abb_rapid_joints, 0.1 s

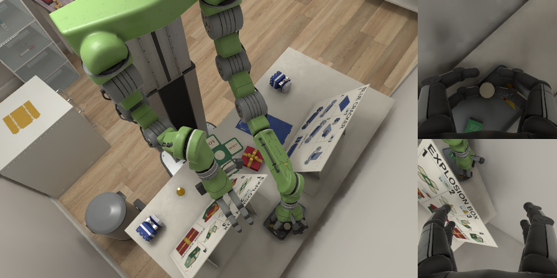R joints -7 -10 84 72 124 142 140, 570 -140 369, 58 7 -82, 81 -17 56, 126, tips 18 -74 147, 18 74 147, -18 74 147, -18 -74 147. L joints -13 27 25 34 29 -65 85, 712 13 19, 45 -27 -85, -52 -86 0, 27, tips 18 22 130, 18 -20 129, -18 -21 129, -18 21 129. Torso joints 736. Base. Camera 715 -243 1183, -40 19 -90, 59 81 -9
T_ROB_R: MoveAbsJ [-6.8,-10.0,83.8,71.6,124.4,141.9,139.8], vmax, fine, tool0;
T_ROB_R: g_MoveTo 126.1;
T_ROB_R: Set_thumb [18.4,-73.9,146.7];
T_ROB_R: Set_index [18.4,73.7,146.7];
T_ROB_R: Set_middle [-18.4,73.7,146.7];
T_ROB_R: Set_ring [-18.4,-73.7,146.7];
T_ROB_L: MoveAbsJ [-12.7,26.9,24.7,33.8,29.1,-65.3,85.3], vmax, fine, tool0;
T_ROB_L: g_MoveTo 26.7;
T_ROB_L: Set_thumb [18.4,22.4,129.5];
T_ROB_L: Set_index [18.4,-20.3,128.9];
T_ROB_L: Set_middle [-18.4,-20.6,128.7];
T_ROB_L: Set_ring [-18.4,20.5,128.9];
Set_torso [736.0];
Set_base [0.0,0.0,0.0];

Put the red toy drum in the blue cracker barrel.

T_ROB_R: Set_index [18.4,73.6,146.7];
T_ROB_R: Set_middle [-18.4,73.6,146.7];
T_ROB_R: Set_ring [-18.4,-73.6,146.7];
T_ROB_L: MoveAbsJ [-12.7,26.9,24.7,33.7,29.1,-65.3,85.3], vmax, fine, tool0;
T_ROB_L: g_MoveTo 32.2;
T_ROB_L: Set_thumb [18.4,23.8,131.0];
T_ROB_L: Set_index [18.4,-24.5,130.9];
T_ROB_L: Set_middle [-18.4,-24.7,130.7];
T_ROB_L: Set_ring [-18.4,23.8,130.9];
Set_base [0.1,0.1,0.0];
